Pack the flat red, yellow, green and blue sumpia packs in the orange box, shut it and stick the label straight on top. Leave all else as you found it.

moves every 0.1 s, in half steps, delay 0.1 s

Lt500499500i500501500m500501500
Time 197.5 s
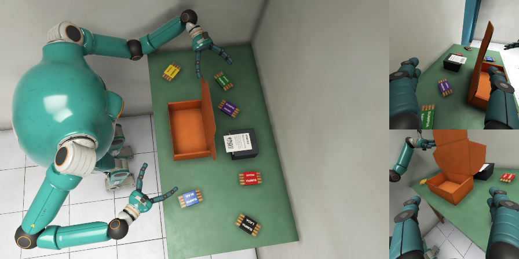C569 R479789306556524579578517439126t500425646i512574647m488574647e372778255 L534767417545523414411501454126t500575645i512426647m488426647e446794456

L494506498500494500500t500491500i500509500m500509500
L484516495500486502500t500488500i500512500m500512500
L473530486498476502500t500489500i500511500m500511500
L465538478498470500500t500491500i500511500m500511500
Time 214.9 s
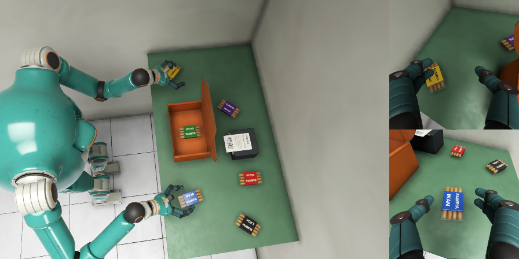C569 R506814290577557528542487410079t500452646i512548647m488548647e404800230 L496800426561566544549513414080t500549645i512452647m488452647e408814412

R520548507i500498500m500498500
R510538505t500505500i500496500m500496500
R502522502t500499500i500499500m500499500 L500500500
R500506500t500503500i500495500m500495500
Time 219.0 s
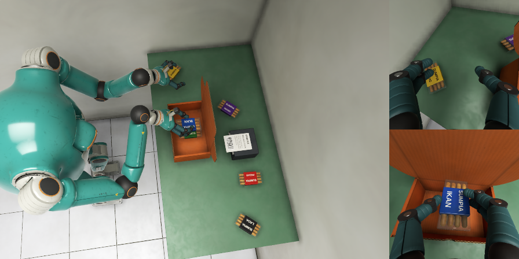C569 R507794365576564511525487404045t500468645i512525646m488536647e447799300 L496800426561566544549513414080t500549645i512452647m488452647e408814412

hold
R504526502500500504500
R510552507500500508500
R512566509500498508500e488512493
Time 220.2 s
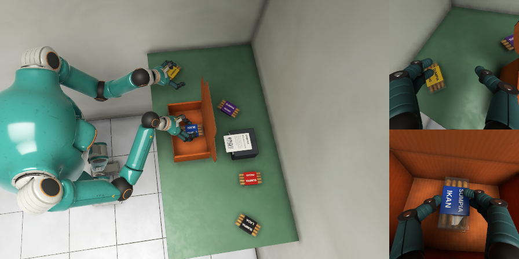C569 R511819367570570510525488404046t500467646i512525646m488537647e441803298 L496800426561566544549513414080t500549645i512452647m488452647e408813412

Rt500497500i500504500m500503500
Rt500496500i500505500m500504500
Rt500492500i500514501m500508500
Rm500505500
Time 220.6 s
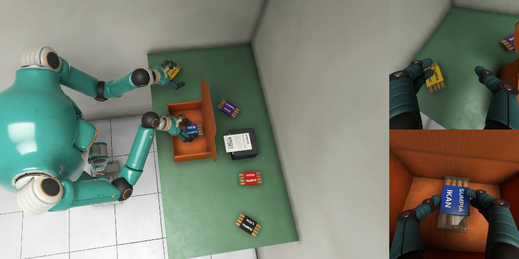C569 R511819367570571510525489404053t500464646i512529646m488540647e441803298 L496800426561566544549513414080t500549645i512452647m488452647e408814412

Rm500501500
Ri500505500m500498500
hold
hold
R496476500 L479502517502494496500
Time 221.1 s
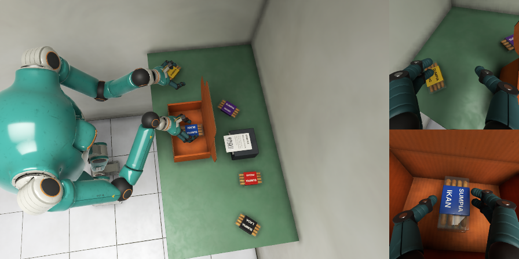C569 R511819367570571510525489404066t500458646i512540647m488542647e441803298 L496800426561566544549513414080t500549645i512452647m488452647e408814412

R490452499500500498500 L458506534504486492500
R484436499500500494500e514488503 L441508547509480490500e445520517
R482430497500500492500t500496500i500505500m500503500e516488501 L437512552509478490500e439520520
R480422493501500490500t500492500i500508500m500507500e516486505 L459526544506484492500
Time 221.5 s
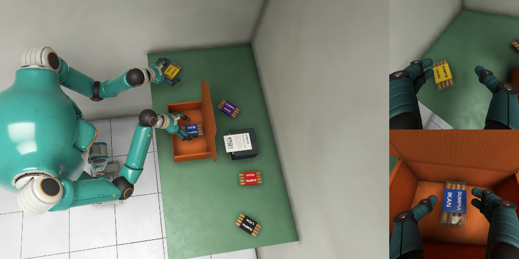C569 R509808367572568510525488404066t500458646i512541647m488542647e444801299 L486801435559561554559513421080t500549645i512452647m488452647e397818415

R479418487501500490500e516486503 L486536529504490496500
R482432461500500494500e513492481 L499524514502494498500
R488452431500498496500e509502456
R495474410e498512434 L500502498
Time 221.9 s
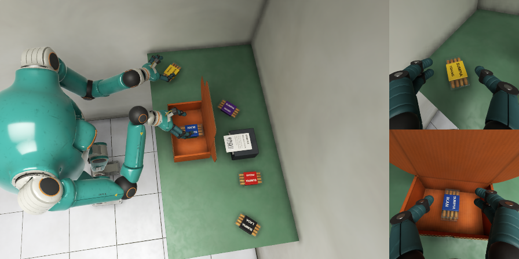C569 R505793363576564511525487404080t500451646i512548647m488548647e446799298 L482806440556558559565513425080t500549645i512452647m488452647e392819416

R500492400500498498500e489518421
R502498398e483516415
R500502400500498500500e477514415
R500498400500498498500e473510414
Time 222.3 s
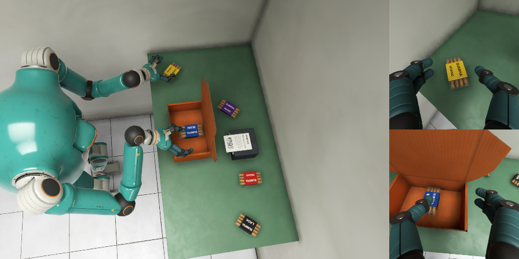C569 R505790339577563513526487404081t500451646i512548647m488548647e443803276 L482807440556557559565513425080t500549645i512452647m488452647e392819416

R502498404500498498500e469508420
R500496424e474504438
R499494448e482500457
R500498470
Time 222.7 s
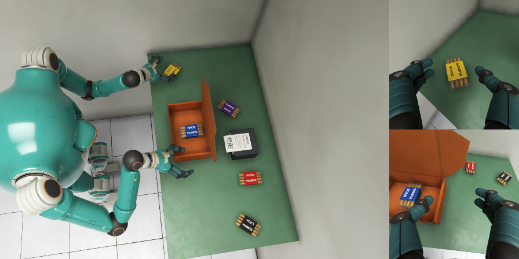C569 R504789322577562514528488405081t500450646i512548647m488548647e438804264 L482806440557557559565513425080t500549645i512452647m488452647e392819416

R501500484
hold
R500500498
hold
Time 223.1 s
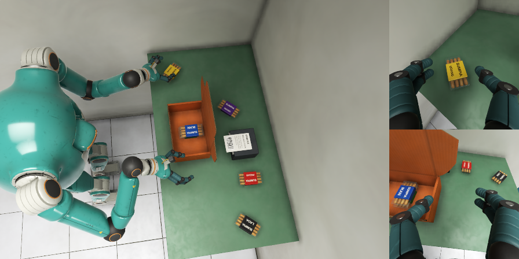C569 R504789317577562514528487405081t500450646i512548647m488548647e436804261 L482807440556557559565513425080t500549645i512452647m488452647e392819416

hold
L510524509500502500500
L519548515500504500500t500498500
L523558519500504500500t500494500i500503500m500503500
L521554521t500496500
